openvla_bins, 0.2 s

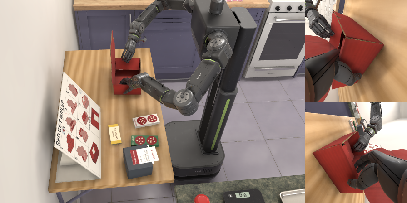R -156 -250 1790, -52 74 42, 14 56 -81, 29, tips 13 20 104, 17 64 106, 3 59 105, -11 59 102, -23 61 92. L -154 -54 1674, -55 66 52, 14 68 -72, 4, tips 12 -33 102, 18 -49 103, 3 -50 103, -10 -51 102, -23 -52 92. Base. Camera 1200, 5 -69 -72

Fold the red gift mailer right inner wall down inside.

128 133 135 145 135 136 89 128 128 128 128 127 128 128 128 128 128 128 128 128 128 128 128 128 128 128 128 128 1 128 128 128 128 128 128 128 128 128 128 128 128 128 128 128 128 128 128
